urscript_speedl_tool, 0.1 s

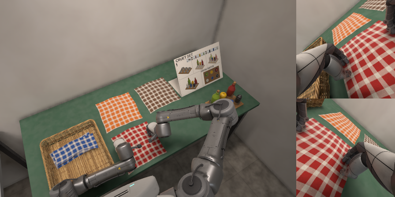R 9 1143 606, 3 100 -4, -50 5 86, 25, tips 15 30 134, 25 71 136, 6 72 135, -12 72 132. L -168 1142 506, 3 100 -4, 50 -5 -86, 26, tips 15 -30 134, 25 -71 136, 6 -72 136, -11 -72 131. Base. Camera 1165, -1 78 63, 100 1 0

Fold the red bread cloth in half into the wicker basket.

speedl(in_tool([0.000, 0.002, 0.015, 0.00, 0.00, 0.00]), a=5) # right
rq_move(192) # right
set_thumb([0.000, 0.000, 0.000]) # right
set_index([0.000, 0.000, 0.000]) # right
set_middle([0.000, 0.000, 0.000]) # right
set_ring([0.000, 0.000, 0.000]) # right
speedl(in_tool([0.002, 0.001, 0.017, -0.01, -0.01, 0.05]), a=5) # left
rq_move(191) # left
set_thumb([0.000, 0.000, 0.000]) # left
set_index([0.000, 0.000, 0.000]) # left
set_middle([0.000, 0.000, 0.000]) # left
set_ring([0.000, 0.000, 0.000]) # left
set_base([0.000, 0.000, 0.00])
